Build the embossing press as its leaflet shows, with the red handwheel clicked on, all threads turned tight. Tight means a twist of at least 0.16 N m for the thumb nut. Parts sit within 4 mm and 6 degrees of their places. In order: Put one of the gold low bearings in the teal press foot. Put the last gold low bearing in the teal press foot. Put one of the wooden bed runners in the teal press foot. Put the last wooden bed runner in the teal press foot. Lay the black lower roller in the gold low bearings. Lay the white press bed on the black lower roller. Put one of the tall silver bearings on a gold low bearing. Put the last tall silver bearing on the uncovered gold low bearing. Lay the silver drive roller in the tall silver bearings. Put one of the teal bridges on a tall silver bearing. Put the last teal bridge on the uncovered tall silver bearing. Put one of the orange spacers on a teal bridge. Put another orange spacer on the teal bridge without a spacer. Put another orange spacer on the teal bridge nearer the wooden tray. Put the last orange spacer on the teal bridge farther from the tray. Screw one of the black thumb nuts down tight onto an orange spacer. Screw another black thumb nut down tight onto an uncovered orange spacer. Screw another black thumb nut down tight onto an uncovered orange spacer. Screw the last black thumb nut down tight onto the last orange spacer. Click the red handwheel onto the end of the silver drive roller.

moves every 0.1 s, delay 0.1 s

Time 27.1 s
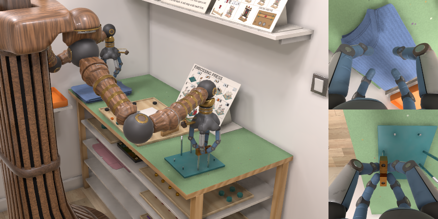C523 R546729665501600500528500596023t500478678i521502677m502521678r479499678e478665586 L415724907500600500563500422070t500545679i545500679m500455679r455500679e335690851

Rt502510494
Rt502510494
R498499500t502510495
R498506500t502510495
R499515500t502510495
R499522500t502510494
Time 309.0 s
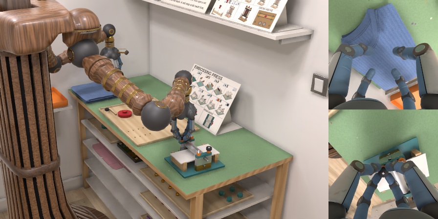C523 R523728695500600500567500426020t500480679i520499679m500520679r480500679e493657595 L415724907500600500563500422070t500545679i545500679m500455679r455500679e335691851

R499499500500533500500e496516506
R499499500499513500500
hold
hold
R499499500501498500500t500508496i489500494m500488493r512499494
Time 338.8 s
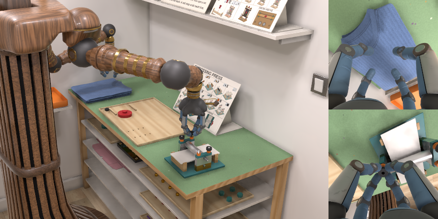C523 R535726701500600500434500425020t500480678i519500678m500520678r480500678e510622605 L415724907500600500563500422070t500545679i545500679m500455679r455500679e335691851

R499502500
R499505500
R499504500500504500500
R499503499500509500500
R499501499500520500500e501506502
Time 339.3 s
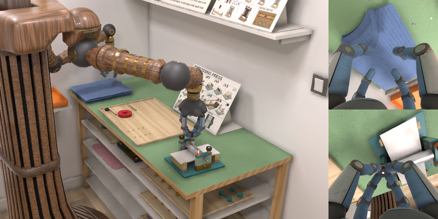C523 R535727702500600500431500428020t500480678i519500678m500520678r480500678e510623606 L415724907500600500563500422070t500545679i545500679m500455679r455500679e335691851

R499501499500532500500
R499501500500540500500
R499501500500545500500e500510501
R499501499500547500500
R499501499500547500500
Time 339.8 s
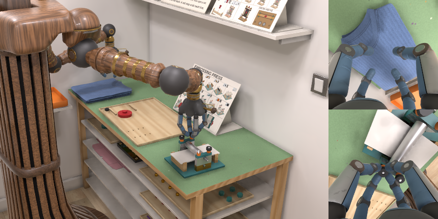C523 R535727701500600500401500489020t500480678i519499678m501520678r480500678e509627604 L415723907500600500563500422070t500545679i545500679m500455679r455500679e335691851

R499501500500547500500
R499501500500546500500e499514501
R499501499500546500500
R499501499500547500500
R499501500500547500500e498516501
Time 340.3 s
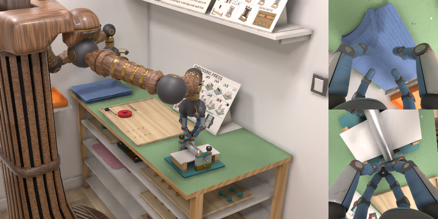C523 R535727701500600501429500571020t500480678i520499678m501520678r480501678e507634603 L415724907500600500563500422070t500545679i545500679m500455679r455500679e335691851

R500501500500547501500
R499501499500547501500
R499501499500547500500e497517502
R499501500500548500500
R499501500500549500500e497518503
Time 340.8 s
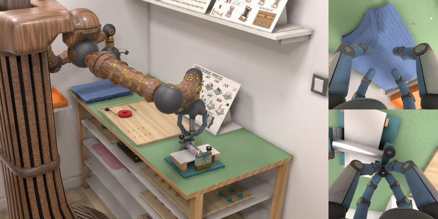C523 R535727702500600500512500599020t500480678i520499678m501520678r480501678e504643602 L415724907500600500563500422070t500545679i545500679m500455679r455500679e335691851

R500501499500549500500i490501495m499488494r510498495
R500501499500549500500
R499501499500549500500e495520503
R499501499500549500500
R499501499500549500500
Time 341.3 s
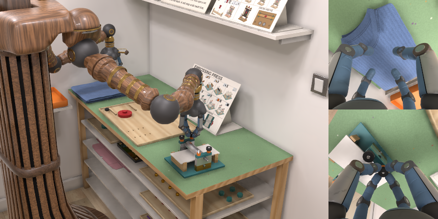C523 R535727702500600500588500548020t500480678i520500678m500520678r480500678e501654602 L415724907500600500563500422070t500545679i545500679m500455679r455500679e335691851

R499501499500549500500e495521506
R499501499500549500500
R499501500500549500500
R499501499500549500500e493523509
R499501499500549500500
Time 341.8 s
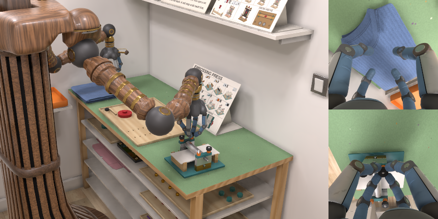C523 R535727702500600501590500457020t500480678i520500678m500520678r480500678e497666604 L415724907500600500563500422070t500545679i545500679m500455679r455500679e335691851

R499501499500549500500e492524510
R499501499500550500500
R499501499500544500500e493523512
R499501500500525500500
hold
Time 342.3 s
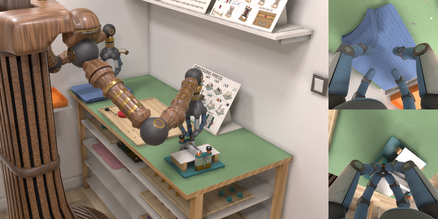C523 R535728702500600501526501403020t500480678i520500678m500520678r480500678e491679609 L415724907500600500563500422070t500545679i545500679m500455679r455500679e335691851

hold
R499501499499498500500i491500496m499489495r509500496e505493500
R499501499499495500500t500504498i496500498m500495498r504500498e508486497
R499501499500489500500t500499500i501500500m500501500r499500500e510479494
R499501499501482500500r499500500
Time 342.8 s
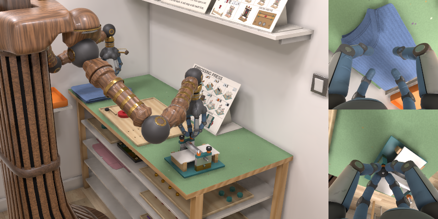C523 R535728702500600500529500404020t500480678i520500678m500520678r479500678e493677608 L415724907500600500563500422070t500545679i545500679m500455679r455500679e335691851

R499501499501469500500t500498500i502500500m500502500r498500500e508481495
R499500499500457500500t500498500i502500500m501502500r498500500
R499499499500452500500t500498500i502499500e511475496
R499499500500452500500
R499499500500452500500
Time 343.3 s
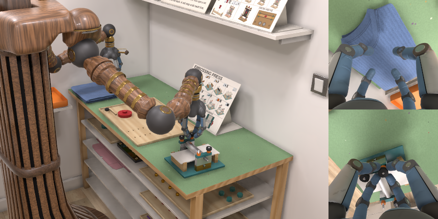C523 R535728701500600500585500447027t500477678i523500678m500523678r477499678e497665604 L415724907500600500563500422070t500545679i545500679m500455679r455500679e335691851

R499499499500452500500t500499500i501500500m500502500r499500500e509478498
R499499499501452501500t500498500i502500500r498501500
R499499500501452501500m499502501r498501501e509479500
R499499500500452500500
R500499499500452500500
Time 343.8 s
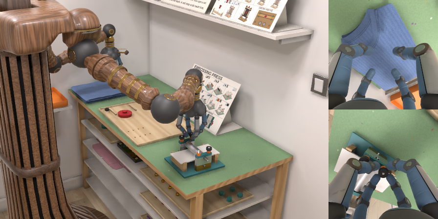C523 R535728702500600500593500538031t500475678i525500678m500525679r475500679e501653602 L415724907500600500563500422070t500545679i545500679m500455679r455500679e335691851

R500499499500452500500t500500501e507481501
R499499499500452500500
R499499500500452500500e507483503
R499499500501452500500
R499499500500452500500e506483502
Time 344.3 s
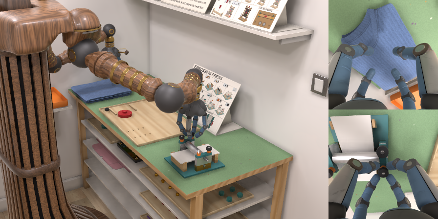C523 R535728702500600500524500597031t500475679i525500678m500525679r474500679e505643602 L415723907500600500563500422070t500545679i545500679m500455679r455500679e335691851

R499499499500453500500
R499499499500454500500
R499499499500454500500e506485505
R499499499500454500500i502499501
R499500499501454500500
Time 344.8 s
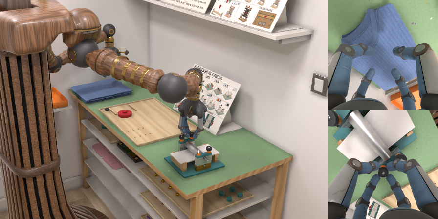C523 R535728701500600500438500578031t500475679i525500678m500525679r474500679e507634604 L415724907500600500563500422070t500545679i545500679m500455679r455500679e335691851

R499499500501454500500i501500501e504486503
R499499499500454499500
R499499500500454499500
R499499500500455500500
R499499499500455500500e504487504
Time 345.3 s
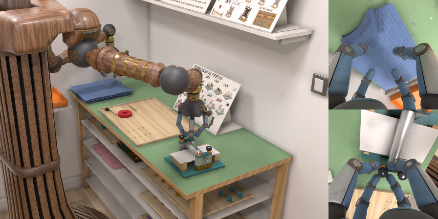C523 R535728702500600500400500500031t500475679i526500679m500525679r474500679e509626605 L415724907500600500563500422070t500545679i545500679m500455679r455500679e335691851

R499499499500454500500
R499499500500454500500
R499499499500454500500m503502501
R499500499501455500500m502503501e503491505
R499499499501470500500m501501500
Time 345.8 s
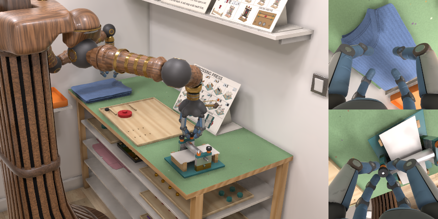C523 R535728702500600500438500422031t500475679i526500679m500525679r474500679e511621607 L415724907500600500563500422070t500545679i545500679m500455679r455500679e335691851

R499499499500489500500
hold
hold
R499499500500503500500t500502500i498500500m499498500r502500500
R499499500500505500500t500506500i495500500m499495500r506500500
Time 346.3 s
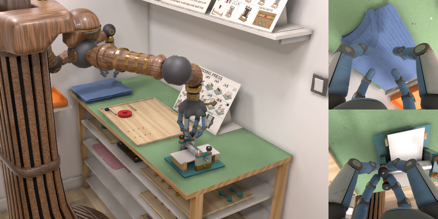C523 R535728701500600500453500412031t500475679i526500679m500526679r475500679e511618607 L415724907500600500563500422070t500545679i545500679m500455679r455500679e335691851

R499499500500510500500i494500500
R500499499500518500500t500506500i494500500m500495500r506500500
R499500499500530500500t500500499i499500499r506500499
R499500499500541499500t500504498i496500498m500496498r504500498e499508498
R499500499500545500500t500507496i491500495m500491495r509500495
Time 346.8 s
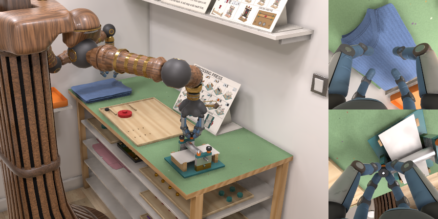C523 R535728702500600500428500430023t500479680i522500680m500522680r480500680e510621606 L415724907500600500563500422070t500545679i545500679m500455679r455500679e335691851

R499500499500546500500t500511495i485501493m500487493r513500493
R499499499500546500500t500511494i485501492m500487493r514500492e499511499
R499499499500546500500i486500493
R499499499499546500500t500510495
R499499499499546500500e500511501
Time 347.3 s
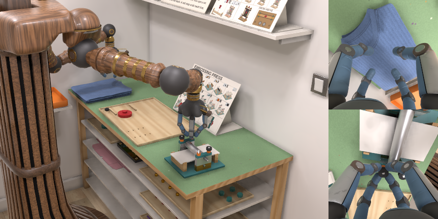C523 R535728702500600501401500512020t500480679i520500679m499520679r481500679e509627604 L415724907500600500563500422070t500545679i545500679m500455679r455500679e335691851

R498499499500546500500
R498499499500546500500
R499499499500546500500e499515502
R499499499500546500500
R498499500500546500500e498514500
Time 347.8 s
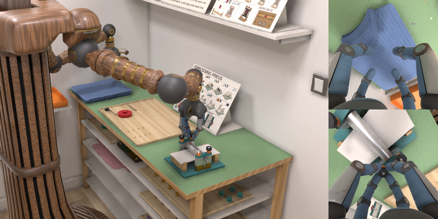C523 R535728702500600500456500590020t500481679i520500679m499520679r481500679e507634603 L415724907500600500563500422070t500545679i545500679m500455679r455500679e335691851

R498499500500546500500
R498499500500547500500e498515502
R499499500500548501500
R499499500500548501500
R498499500500548500500i487498493m502487493e497517502
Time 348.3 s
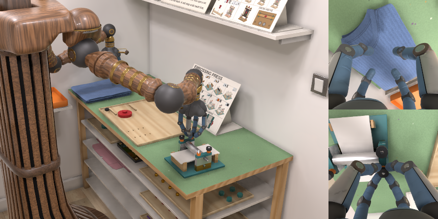C523 R535728701500600500544500590020t500481679i520500679m499520679r481500679e505643602 L415724907500600500563500422070t500545679i545500679m500455679r455500679e335691851

R498499500500548500500
R499499500500548500500
R499499500500548500500e496518503
R498499500500548500500
R499499500500548500500
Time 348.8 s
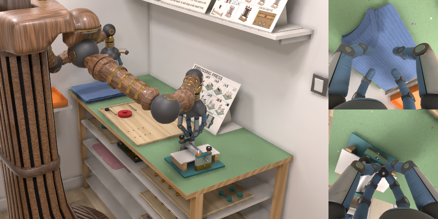C523 R535728701500600500599500517020t500480679i521500679m500520679r481500679e501653602 L415723907500600500563500422070t500545679i545500679m500455679r455500679e335691851

R499499500500548500500e495520506
R499499500500548500500
R499499500500548500500
R499499500499548500500e495522508
R499499500499548500500
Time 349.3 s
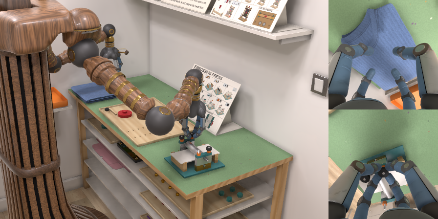C523 R535728701499600501572501430020t500480679i521500679m500520679r481501679e497666604 L415724907500600500563500422070t500545679i545500679m500455679r455500679e335691851

R499499500500547499500e493521509
R499499500500531499500
R499499500500511500500
hold
hold
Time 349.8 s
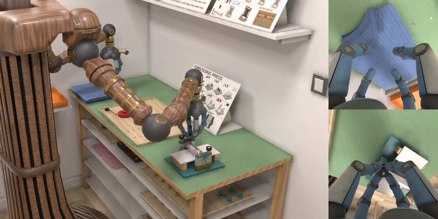C523 R535728702500600501523501403020t500480679i521500679m500520679r481501679e493675607 L415724907500600500563500422070t500545679i545500679m500455679r455500679e335691851

R499499500500498500500t500506497i492500496m500492496r508499496
R499499500500495500500t500501499i499500499m500499499r501500499
R499499499500489500500t500499500i501500500m500501500r499500500
R499499499500482499500t500498500i501499500m501501500r499500500
R499499500500470499500t500498500i502499500m501502500r498500500e509483497
